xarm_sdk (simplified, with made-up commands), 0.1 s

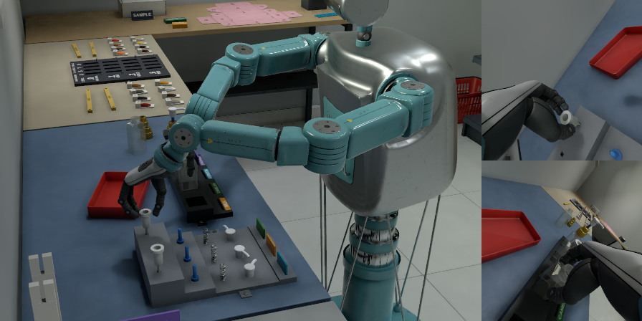R 552 -37 90, 1 -1 -100, -1 -100 1, 42, tips 16 18 124, 24 75 125, 7 75 125. L 703 214 122, 0 0 -100, -94 34 0, 29, tips 15 -24 124, 24 -68 125, 7 -69 125. Base. Camera 861 1461 839, -26 -86 -43, -96 29 0
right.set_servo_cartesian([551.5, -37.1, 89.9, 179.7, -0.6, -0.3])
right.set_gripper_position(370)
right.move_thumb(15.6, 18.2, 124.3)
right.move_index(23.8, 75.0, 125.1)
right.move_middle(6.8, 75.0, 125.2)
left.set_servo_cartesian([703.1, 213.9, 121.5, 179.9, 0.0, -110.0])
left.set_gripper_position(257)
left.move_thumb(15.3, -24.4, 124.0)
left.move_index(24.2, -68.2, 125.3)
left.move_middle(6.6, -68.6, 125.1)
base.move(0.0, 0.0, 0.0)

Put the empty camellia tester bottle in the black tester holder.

right.set_servo_cartesian([551.3, -37.1, 87.0, 179.7, -0.5, -0.3])
right.set_gripper_position(384)
right.move_thumb(15.7, 17.9, 124.2)
right.move_index(24.5, 76.3, 125.1)
right.move_middle(6.8, 76.4, 125.1)
left.set_servo_cartesian([702.8, 213.0, 121.5, 179.9, 0.0, -110.0])
left.set_gripper_position(191)
left.move_thumb(15.3, -27.8, 124.0)
left.move_index(24.2, -63.4, 125.3)
left.move_middle(6.6, -63.8, 125.1)
base.move(0.0, -0.1, 0.0)
